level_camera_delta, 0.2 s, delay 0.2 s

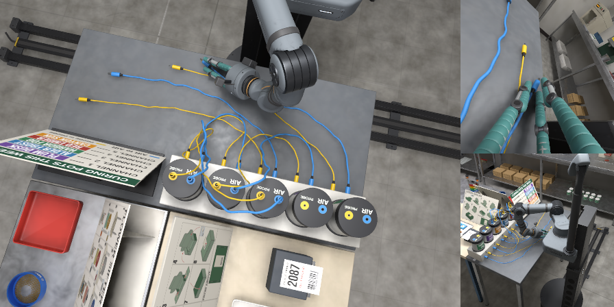R -39 1035 525, -64 50 59, -36 -87 34, 25. Base. Camera 1058, 3 98 20, 100 -3 0

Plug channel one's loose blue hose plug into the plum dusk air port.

R500505500500499500475 B500500500
